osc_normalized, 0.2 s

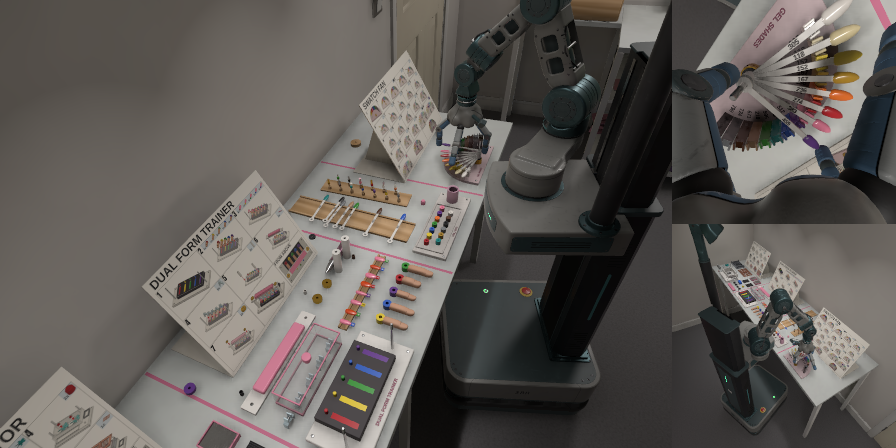R 208 -312 844, 0 0 -100, 94 -34 0, 132, tips 0 -75 157, 120 0 142, 0 75 157, -122 0 140. Base. Camera 405 1003 1721, 15 -72 -68, -99 -11 -10

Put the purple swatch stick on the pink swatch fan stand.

[-0.002, 0.001, -0.033, 0.000, 0.000, 0.000, -0.61, 0.000, 0.000, 0.000, 0.000, 0.000, 0.000, 0.000, 0.000, 0.000, 0.000, 0.000, 0.000, 0.000, 0.000, 0.000]
